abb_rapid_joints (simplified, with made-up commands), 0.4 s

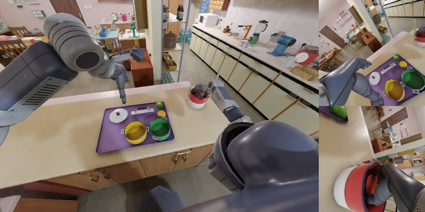R joints 69 61 -63 49 63 -46 -54, 562 -622 97, 11 -41 -91, 97 25 0, 38, tips 16 10 125, 15 81 126, 6 45 66, -10 41 59, -22 41 53. L joints 9 101 -62 93 67 -97 61, 466 -63 417, 3 -7 -100, -95 32 -5, 96, tips 15 12 123, 21 -106 124, 4 -106 125, -13 -107 122, -28 -104 102. Torso joints 816. Base. Camera 106 -38 681, 61 -30 -73, -44 -90 0
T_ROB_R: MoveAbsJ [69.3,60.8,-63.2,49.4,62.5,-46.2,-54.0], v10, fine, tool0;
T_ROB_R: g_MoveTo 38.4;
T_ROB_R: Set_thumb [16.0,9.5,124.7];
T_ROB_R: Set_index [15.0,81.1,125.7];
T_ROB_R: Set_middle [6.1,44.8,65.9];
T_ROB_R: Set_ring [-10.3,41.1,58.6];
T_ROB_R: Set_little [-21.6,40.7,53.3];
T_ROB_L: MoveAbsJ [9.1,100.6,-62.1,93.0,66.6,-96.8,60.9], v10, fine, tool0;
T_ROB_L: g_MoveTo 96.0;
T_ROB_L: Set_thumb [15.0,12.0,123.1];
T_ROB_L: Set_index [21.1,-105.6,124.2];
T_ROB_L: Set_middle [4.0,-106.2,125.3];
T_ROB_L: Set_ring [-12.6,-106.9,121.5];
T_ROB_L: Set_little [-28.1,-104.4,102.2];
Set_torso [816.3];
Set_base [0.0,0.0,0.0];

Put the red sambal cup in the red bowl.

T_ROB_R: MoveAbsJ [69.1,60.6,-63.1,49.2,62.5,-46.1,-54.1], v10, fine, tool0;
T_ROB_R: g_MoveTo 45.0;
T_ROB_R: Set_thumb [15.9,4.1,124.6];
T_ROB_R: Set_index [15.8,85.7,125.7];
T_ROB_R: Set_middle [6.1,44.3,66.2];
T_ROB_R: Set_ring [-10.1,40.9,58.8];
T_ROB_R: Set_little [-21.1,40.7,53.4];
T_ROB_L: MoveAbsJ [9.0,100.6,-62.2,92.9,66.6,-96.8,60.8], v10, fine, tool0;
Set_base [0.1,-0.1,0.0];
